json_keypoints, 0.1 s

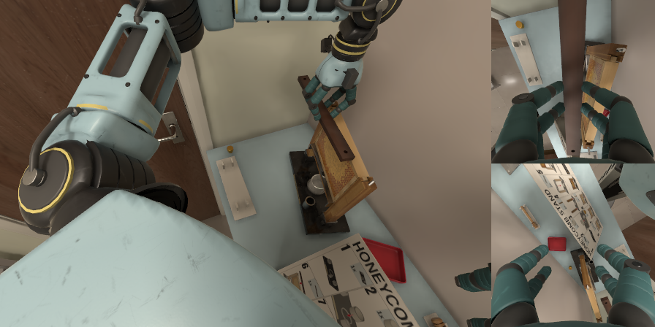R 262 -170 1290, 0 0 -100, -44 90 0, 68, tips 18 -42 131, 19 42 131, -19 42 131, -19 -43 131. L 512 142 1193, 0 0 -100, 76 -65 0, 21, tips 19 18 130, 19 -19 131, -19 -19 131, -19 18 130. Base. Camera 108 45 1519, 42 36 -84, 65 -76 0
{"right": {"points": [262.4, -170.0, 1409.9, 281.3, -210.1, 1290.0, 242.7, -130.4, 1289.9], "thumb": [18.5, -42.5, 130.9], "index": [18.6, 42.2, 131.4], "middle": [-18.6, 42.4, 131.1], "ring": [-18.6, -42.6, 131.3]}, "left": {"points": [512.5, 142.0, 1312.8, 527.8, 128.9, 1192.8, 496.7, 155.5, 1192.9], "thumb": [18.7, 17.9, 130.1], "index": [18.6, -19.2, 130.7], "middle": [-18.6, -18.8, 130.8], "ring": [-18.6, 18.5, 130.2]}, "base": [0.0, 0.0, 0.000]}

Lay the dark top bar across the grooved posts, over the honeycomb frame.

{"right": {"points": [262.4, -170.3, 1410.0, 281.4, -210.5, 1290.1, 242.6, -130.6, 1290.0], "thumb": [18.5, -42.4, 131.5], "index": [18.6, 41.7, 131.4], "middle": [-18.6, 43.3, 130.9], "ring": [-18.6, -42.4, 131.3]}, "left": {"points": [534.9, 136.9, 1332.3, 543.6, 127.7, 1212.2, 525.5, 146.5, 1212.3], "thumb": [18.7, -5.1, 119.1], "index": [18.6, 17.0, 110.1], "middle": [-18.6, 17.1, 110.2], "ring": [-18.6, -15.2, 111.4]}, "base": [-0.1, 0.1, 0.000]}
